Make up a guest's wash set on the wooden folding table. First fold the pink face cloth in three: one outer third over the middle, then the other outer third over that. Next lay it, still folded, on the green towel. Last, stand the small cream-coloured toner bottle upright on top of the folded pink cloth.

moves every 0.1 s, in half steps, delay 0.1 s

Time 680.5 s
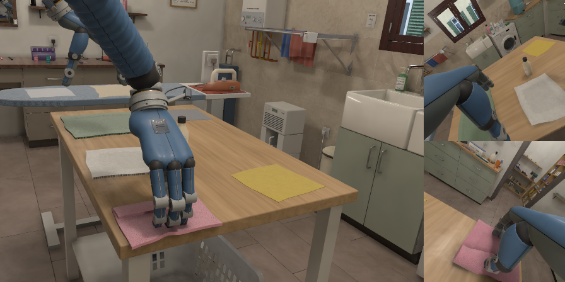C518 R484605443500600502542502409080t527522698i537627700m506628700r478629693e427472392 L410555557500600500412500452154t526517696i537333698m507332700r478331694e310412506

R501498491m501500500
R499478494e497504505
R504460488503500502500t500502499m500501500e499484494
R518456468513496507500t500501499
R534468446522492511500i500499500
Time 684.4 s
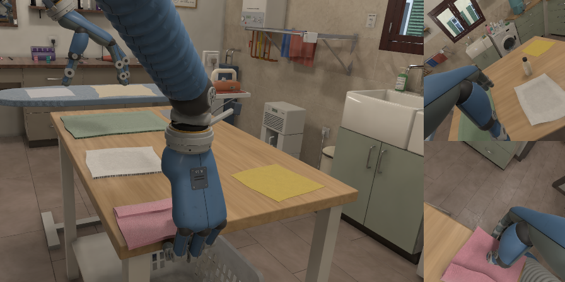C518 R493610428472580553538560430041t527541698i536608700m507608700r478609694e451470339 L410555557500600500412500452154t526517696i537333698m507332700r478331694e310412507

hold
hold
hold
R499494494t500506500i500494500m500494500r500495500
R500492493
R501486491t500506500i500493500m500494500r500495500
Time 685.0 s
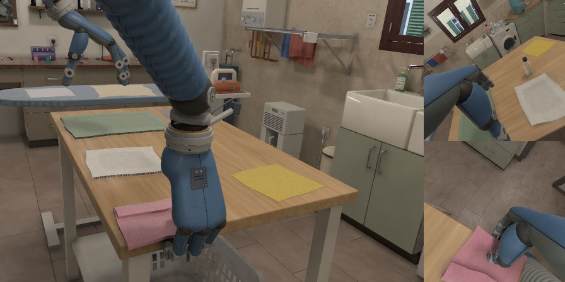C518 R493610428472580553538560430034t527545698i536605700m507604700r478606694e451470339 L410555557500600500412500452154t526517696i537333698m507332700r478331694e310412507

R500482493t500505500i500493500m500494500r500495500
R501478496t499505500i501493500m500494500r500495500
R498478499t499505500i501493500m500494500r500495500
R495480504498498499500t500505500i500493500m500494500r500495500
R493482510495498497500t500506499i500498499m500499499r500495500
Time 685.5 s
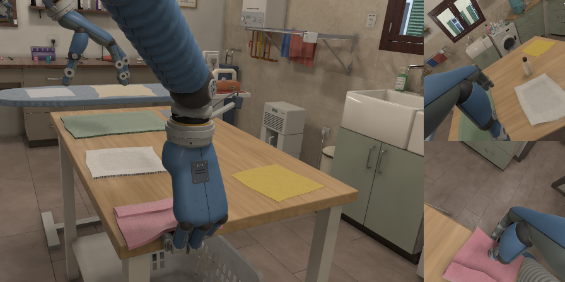C518 R493606427472580553538560430017t526553698i537594700m507596701r478598694e451468337 L410555557500600500412500452154t526517696i537333698m507332700r478331694e310412507

R491482513492500497500t500506499r500495500
R488482516491500496500t500505500r500495500
R488484516491500496500r500495500
R488486516492500494500t500503500m500496498r500495500
R488488516492502494500t500504500i500501500m500495498r500495500
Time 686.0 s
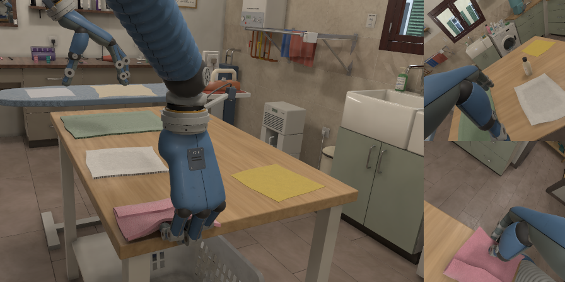C518 R492603429474584547541554426012t527560698i537594699m507603702r478590694e448465343 L410555557500600500412500452154t526517696i537333698m507332700r478331694e310412507

R488488516490502493500t500504500r500495500
R490486517487500493500t500504500m500493497r500495500
R489484519483500493500t500504500r500495500
R487482518478500489500t499504500m500497498
R487482515473502486500t499504500
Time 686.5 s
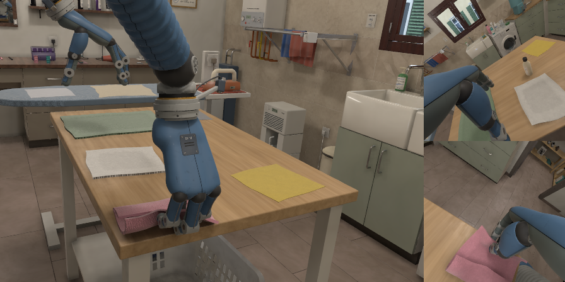C518 R491601432479591537544543421005t527566698i537595700m507599699r478582694e445461353 L410555557500600500412500452154t526517696i537333698m507332700r478331694e310412506

R487482518473500483500t500503499i500497500m500498500r500509500
R488484521472500485500t501512495i499492498m500495499e457518605 L500496497
R488486521472500485500t502520492i499487496m500492498
R485488521472500485500t503522492i499486496 L498496496
R485488521471500482500t503521492
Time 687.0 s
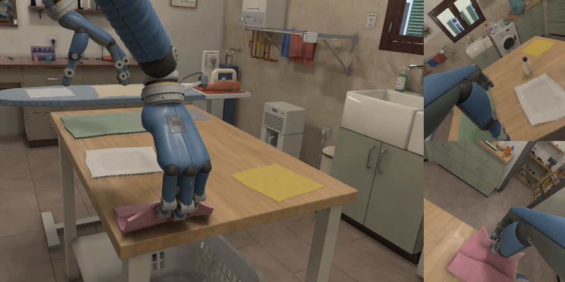C518 R489598436491598516547518413000t526570697i537594700m507594698r478590694e435460374 L410555557500600500412500452154t526517696i537333698m507332700r478331694e310412507

R484490523471500482500i500486495m501496498r500499500
R484490526473500483500t503521492
R483494527472498485500i499486495 L500496497
R482496529472498485500e458584578
R481498530473498483500m500495498e465598573
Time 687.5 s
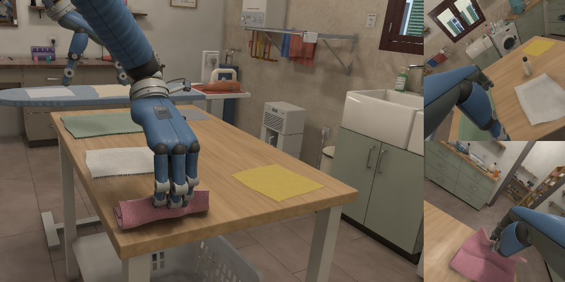C518 R486597441504600492548491412000t526571697i537594700m507594698r478590694e424468394 L410555557500600500412500452154t526517696i537333698m507332700r478331694e310412506

R481500530473500483500e468614565
R479504532473500483500e460624562
R478510534474500484500e452636559
R476514537476498485500e451652551 Le512512511
R478514531480496486500e461650534
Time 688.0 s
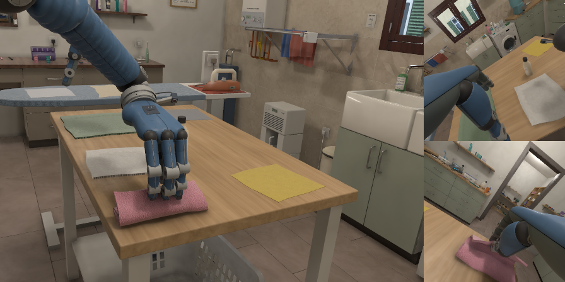C518 R482597448515594469545466417000t525571697i537594700m507594698r478589694e415490409 L410555557500600500412500452154t526517696i537333698m507332700r478331694e311411506

R483512517485498490500e470636515
R492508497493500493500e484594506
R498504489
hold
hold
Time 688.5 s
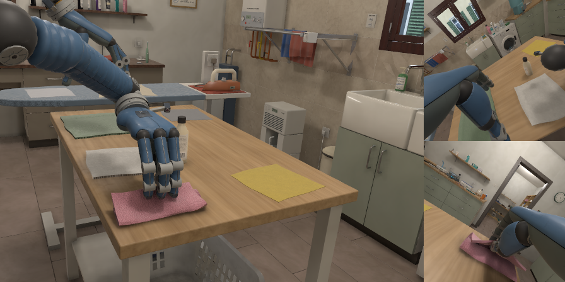C518 R480599452521589460543455421000t525571697i537594700m507594698r478589694e410512412 L410555557500600500412500452154t526517696i537333698m507332700r478331694e311411506

hold
R497496493
hold
hold
R494494498503500500500
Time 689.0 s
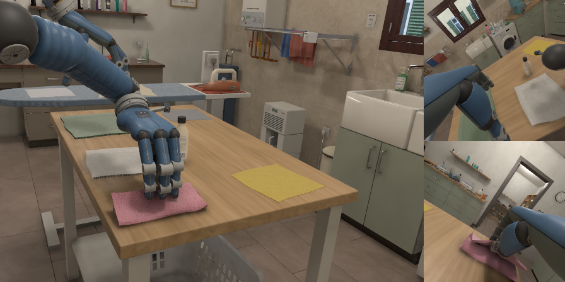C518 R480599452521590461543456421000t525571697i537594700m507594698r478589694e411511412 L410555557500600500412500452154t526517696i537333698m507332700r478331694e311412506

R490492503504500501500t503514494i500488496m500497499r500502500
R490490507506500502500t502496499i500497498m500502500r500507500
R490488507508500503500t501481501i500505499m500507501r500511500
R491486506509500504500t501478501i499508500m500508501r500510500
R492484504511500505500t500481502i500509501r500506500
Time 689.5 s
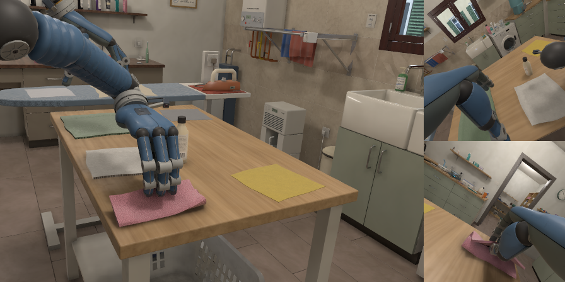C518 R478598455520591465543459420012t527560697i537596699m507599699r478598694e411509412 L410555557500600500412500452154t526517696i537333698m507332700r478331694e311412506

R493480503511500508500t500492501i500504501
R494478501514500508500t500498500
R496474499514500508500
R494474498516500509500i500499500
R497474498515500510500
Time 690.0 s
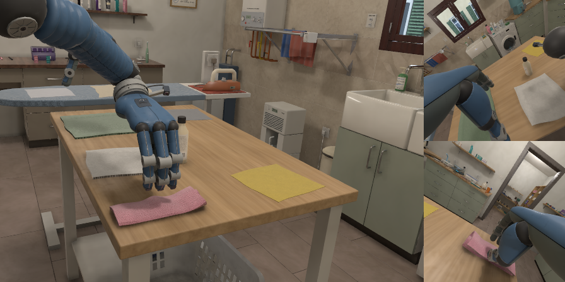C518 R477594457516595474546470416029t526547698i537602700m507602699r478602694e417499408 L410555557500600500412500452154t526517696i537333698m507332700r478331694e311412506

R498474496516500512500
R499478492518500513500
R500478486519500511500
R502478480519502511500
R504480478520502514500
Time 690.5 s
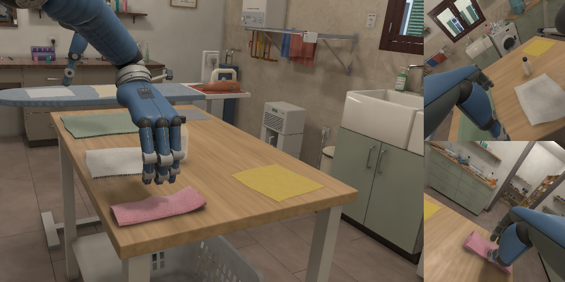C518 R477590457508599488548486413029t526547698i537602700m507602700r478602694e426488398 L410555557500600500412500452154t526517696i537333698m507332700r478331694e310412506

R504482478518502513500
R504484481516500512500
hold
hold
hold
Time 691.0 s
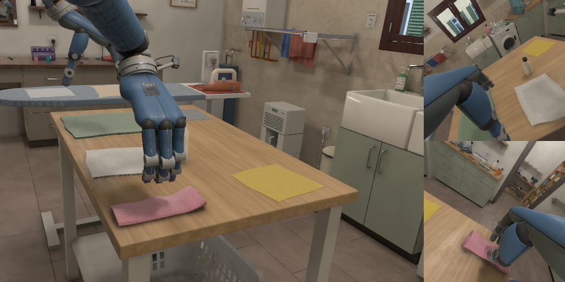C518 R477587454501600501549501413029t526547698i537602700m507602700r478602694e435479385 L410555557500600500412500452154t526517696i537333698m507332700r478331694e310412506

hold
hold
hold
R499496494
R500496493
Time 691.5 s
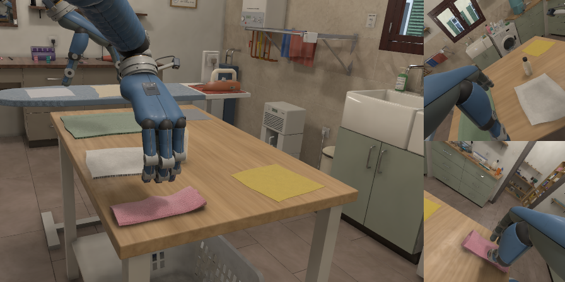C518 R477587455500600500548500412029t526547698i537602700m507602700r478602694e435480385 L410555557500600500412500452154t526517696i537333698m507332700r478331694e310412506

R500496493
hold
hold
hold
R504512491500502500500 Lt500492502i500508501m500508500r500508500
R509528487500504500500 Lt500489502i500511501m500512500r500512500
